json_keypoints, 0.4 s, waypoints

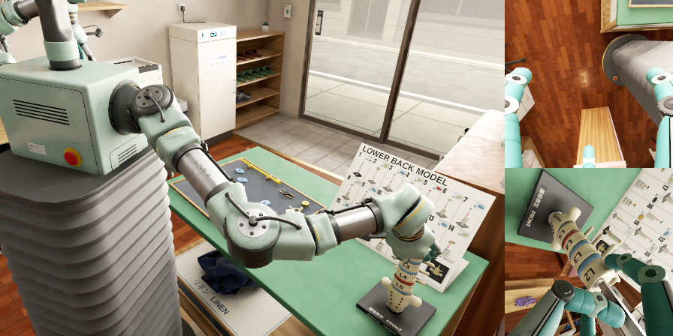R 115 -816 212, 51 -25 -82, 75 -34 57, 44, tips 0 28 102, 29 14 149, -26 12 149. L 344 293 454, 0 0 -100, 0 -100 0, 142, tips 0 82 147, 71 -41 147, -71 -41 147. Base. Camera -592 -663 778, 82 28 -49, 34 -94 3
{"right": {"points": [54.2, -785.6, 310.8, 91.2, -805.1, 194.0, 138.9, -826.7, 229.9], "thumb": [0.0, 28.2, 102.3], "index": [28.7, 14.0, 148.5], "middle": [-26.4, 12.5, 148.7]}, "left": {"points": [344.4, 293.1, 574.0, 344.2, 212.0, 454.0, 344.1, 374.1, 454.0], "thumb": [0.0, 82.0, 146.6], "index": [71.1, -41.1, 146.5], "middle": [-71.1, -41.0, 146.5]}, "base": [0.0, 0.0, 0.000]}

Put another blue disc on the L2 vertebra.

{"right": {"points": [54.7, -785.9, 310.5, 85.6, -802.6, 189.0, 145.6, -829.8, 234.3], "thumb": [0.0, 27.7, 101.6], "index": [36.8, 20.5, 147.6], "middle": [-37.0, 19.7, 147.9]}, "left": {"points": [344.3, 293.0, 574.1, 344.1, 211.9, 454.2, 344.0, 374.0, 454.0]}}
